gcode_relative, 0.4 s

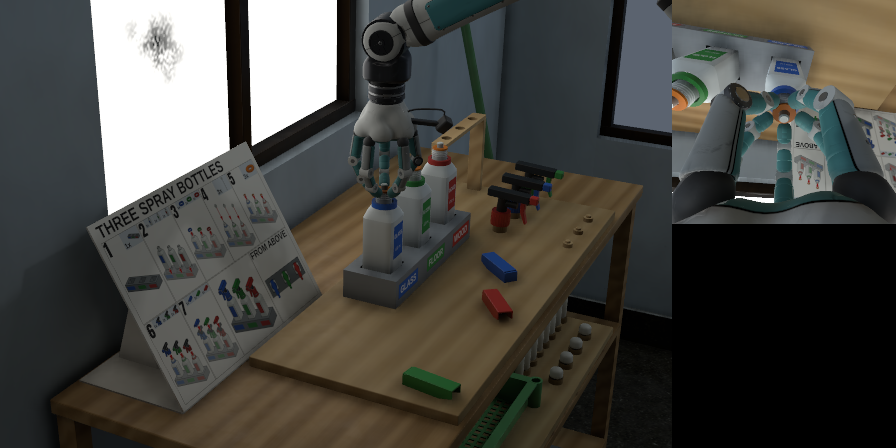R 676 101 216, 0 0 -100, 71 71 0, 27, tips 0 -22 146, 20 -7 146, 13 17 146, -13 18 146, -20 -7 146. Base. Camera -51 1645 882, 43 -81 -40, -88 -47 1

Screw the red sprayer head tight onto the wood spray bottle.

G91 G1 X0.5 Y0.3 Z6.8 A0.0 B0.0 C0.0 S35.8
M100 (thumb) 0.0 -3.9 0.0
M100 (index) 3.8 -0.8 0.0
M100 (middle) 2.9 4.1 0.0
M100 (ring) -3.0 2.6 0.0
M100 (little) -4.8 -1.0 0.0
